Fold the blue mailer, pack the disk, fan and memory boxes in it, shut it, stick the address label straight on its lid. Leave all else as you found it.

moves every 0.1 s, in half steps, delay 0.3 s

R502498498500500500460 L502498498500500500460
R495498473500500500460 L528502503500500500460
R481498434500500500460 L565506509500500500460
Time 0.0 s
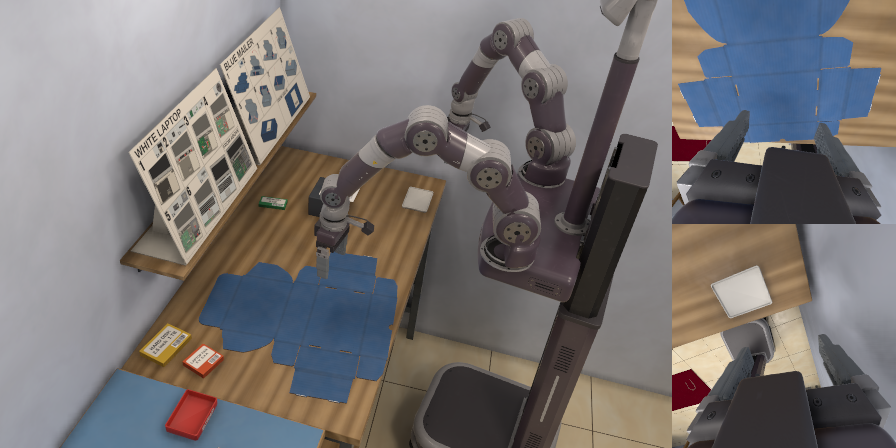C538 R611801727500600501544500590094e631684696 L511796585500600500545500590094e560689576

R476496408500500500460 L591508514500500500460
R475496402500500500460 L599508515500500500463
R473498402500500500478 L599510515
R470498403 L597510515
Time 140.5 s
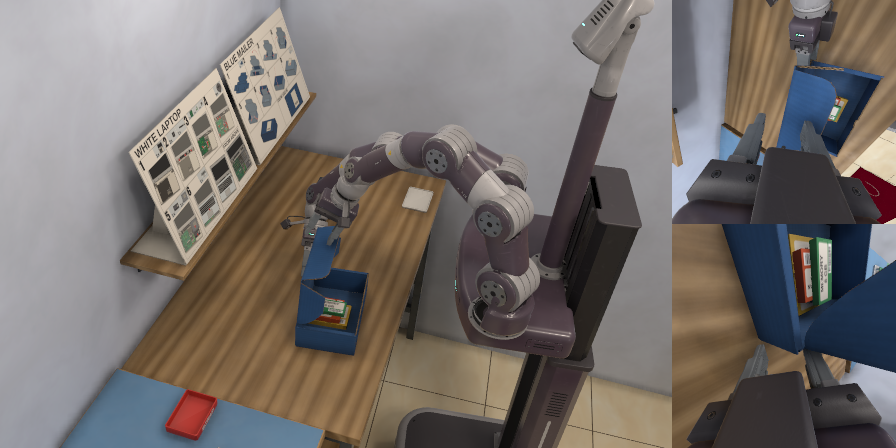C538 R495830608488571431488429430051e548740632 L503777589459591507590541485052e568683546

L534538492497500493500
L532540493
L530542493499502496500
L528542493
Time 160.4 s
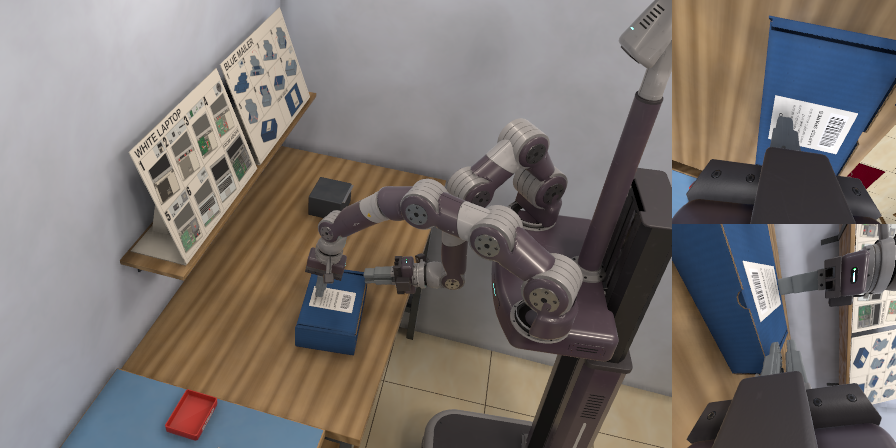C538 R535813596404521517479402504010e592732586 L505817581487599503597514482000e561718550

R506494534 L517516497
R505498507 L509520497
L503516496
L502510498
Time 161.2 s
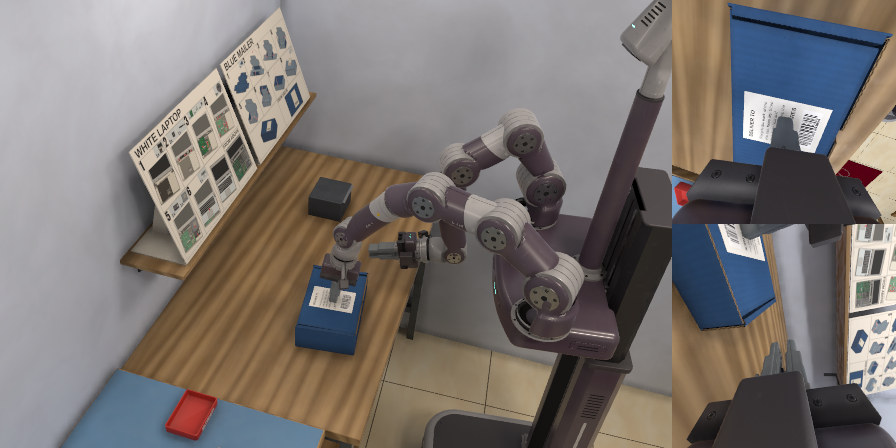C538 R538810615404521518479402504010e588729604 L514821579487599503597514482000e563715551

L532480493
L540492493
L540500493
L532508493
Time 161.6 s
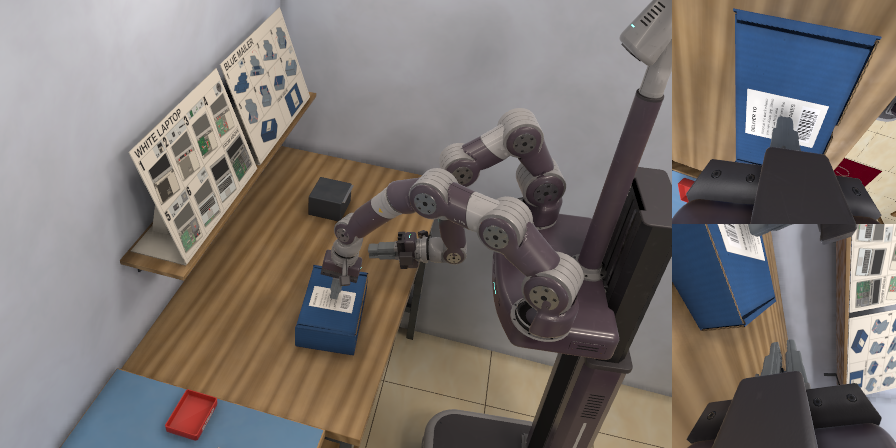C538 R538810615404521518479402504010e588729604 L515817579487599503597514482000e565711550

L517516495
L507520497
L502518498
L502510498
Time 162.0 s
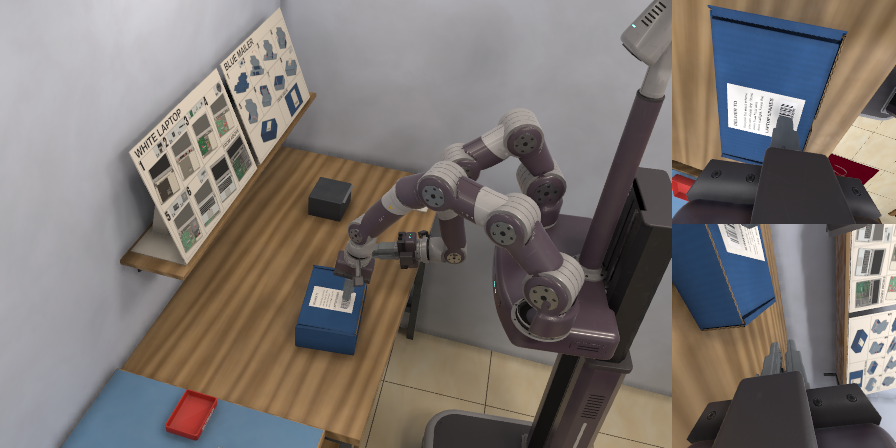C538 R538810615404521518479402504010e588729604 L523817578486599503597514482000e568707550

hold
L502490500
L502478500
L502470498
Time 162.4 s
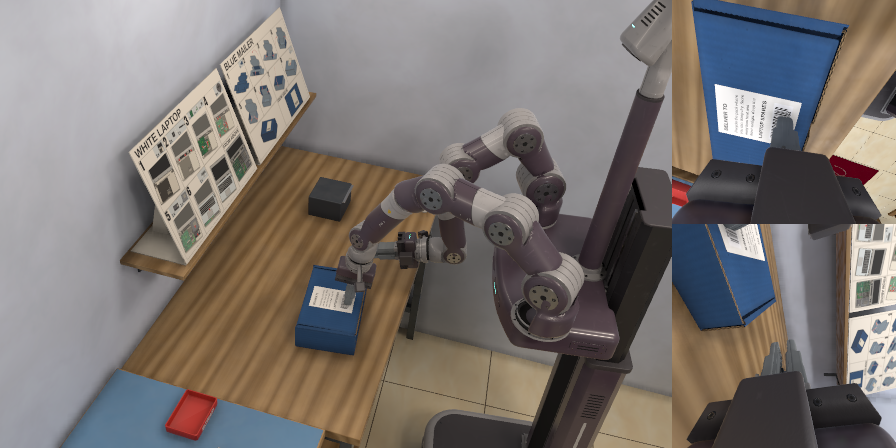C538 R538810615404521518479402504010e588729604 L523821578487599503597514482000e567710551

L502466498
L500472498
hold
hold
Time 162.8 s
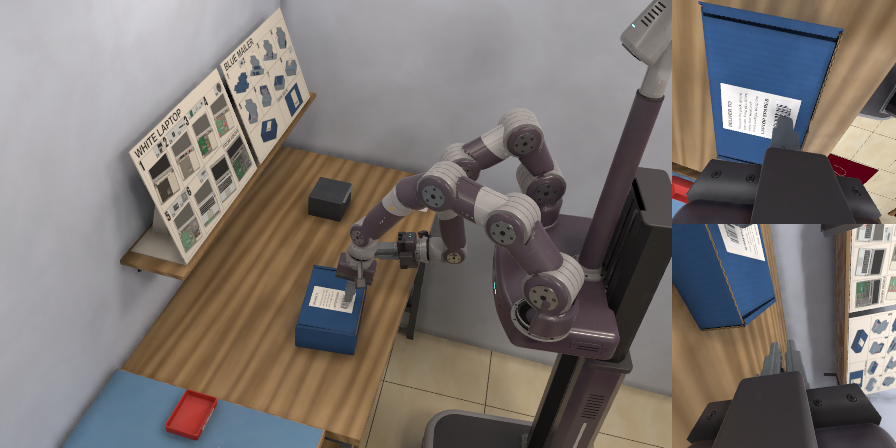C538 R538810615404521518479402504010e588729604 L523817578486599503597514482000e568707550

hold
R502488511500500500540 L499480459500500500540
R506478523500500500540 L498460416500500500540
R509476528500500500533 L499454402500500500540
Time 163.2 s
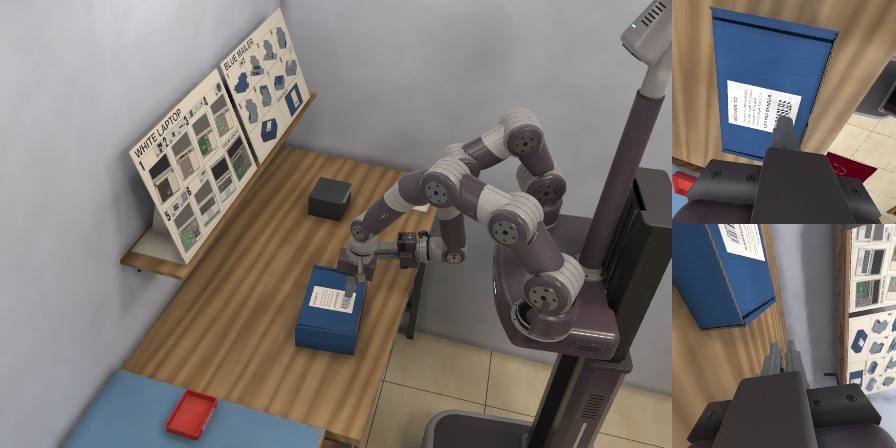C538 R538810615404521518479402504010e588729604 L523814578487599503597514482000e569705550

R507476528 L497454402500500500527
R505476527 L497456402
R505478527 L497458404
R505486517 L498460408
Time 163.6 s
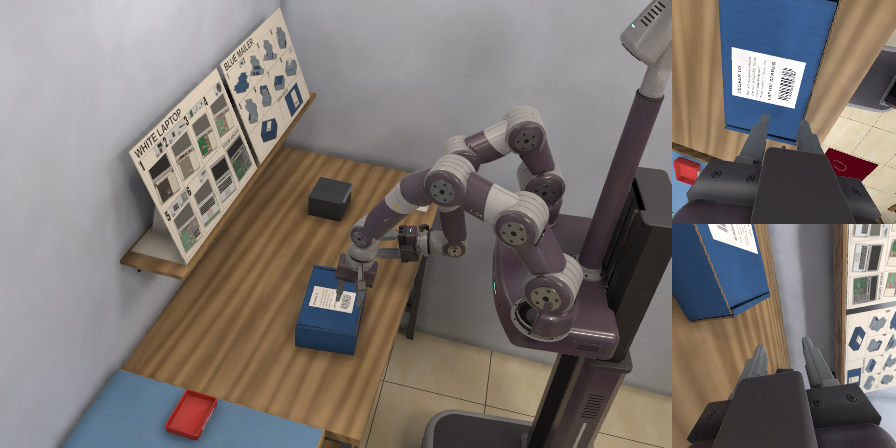C538 R539806620404521518479402504060e589726609 L522807563486599503597514482042e570697541

L498462418
L498474443
L499486471
hold
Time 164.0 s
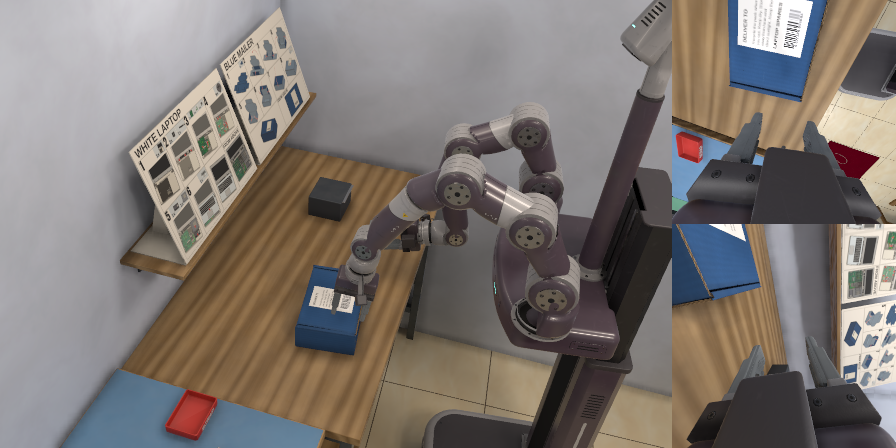C538 R540802625404521518479402504060e591722615 L521798543486599503597514482060e572688528

hold
hold
hold
hold
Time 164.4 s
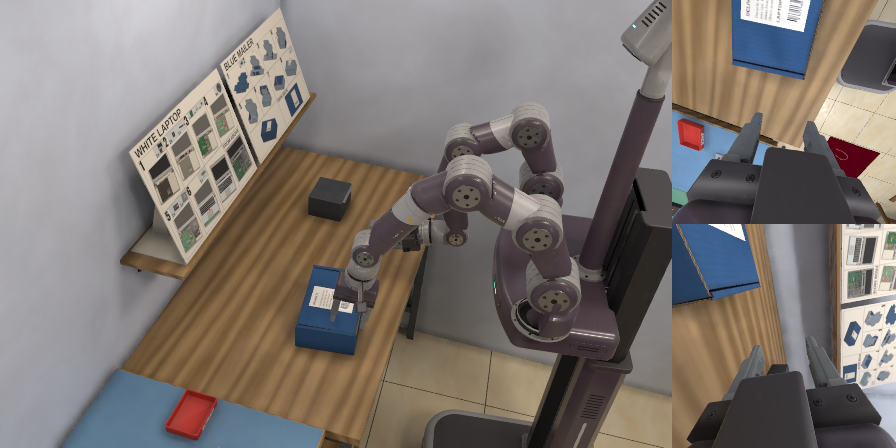C538 R540802625404521518479402504060e591722615 L520795535487599503597514482060e573685523

hold
hold
hold
hold
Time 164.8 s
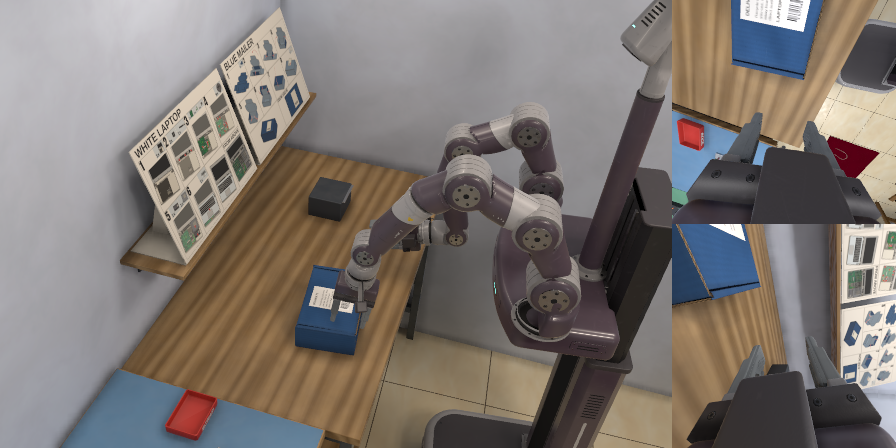C538 R540802625404521518479402504060e591722615 L521795535487599503597514482060e573685523

L502498498
hold
hold
hold
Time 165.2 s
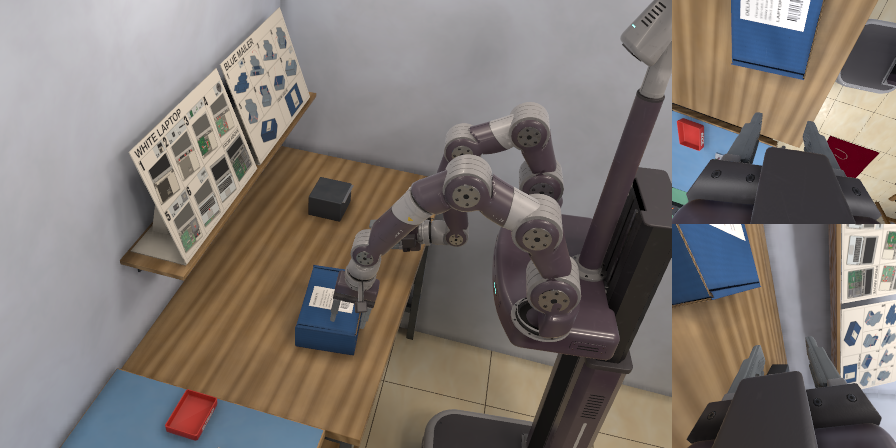C538 R540802625404521518479402504060e591722615 L521795535487599503597514482060e573685523

done
